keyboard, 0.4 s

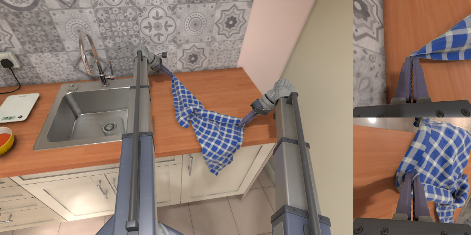R 311 668 608, -51 86 -4, -85 -51 -14, 3. L -36 641 992, 60 74 30, 9 31 -95, 2. Camera 1611, 0 72 70, 100 0 0

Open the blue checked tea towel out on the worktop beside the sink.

R> x3 L> x2
